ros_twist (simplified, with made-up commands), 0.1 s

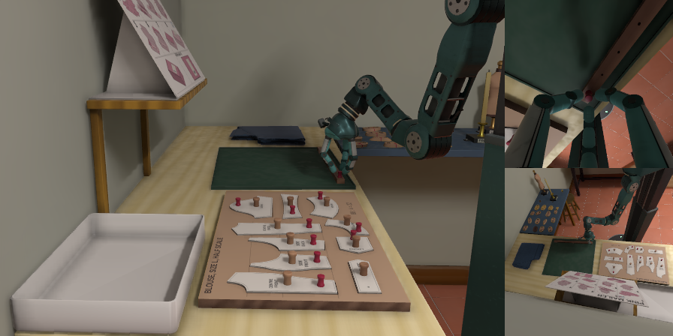R 459 46 50, 0 0 -100, -42 -91 0, 23, tips 0 -19 152, 17 10 152, -17 10 152. Base. Camera -716 971 455, 85 -46 -27, -47 -88 0

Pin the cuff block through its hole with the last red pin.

twist: {linear: {x: -0.001, y: 0.000, z: -0.028}, angular: {x: 0.00, y: 0.00, z: 0.00}}
gripper: {position: 0.016}
thumb: {thumb_x: 0.000, thumb_y: 0.022, thumb_z: 0.001}
index: {index_x: -0.015, index_y: -0.006, index_z: 0.000}
middle: {middle_x: 0.013, middle_y: -0.005, middle_z: 0.000}
cmd_vel: {linear: {x: 0.000, y: 0.000}, angular: {z: 0.00}}
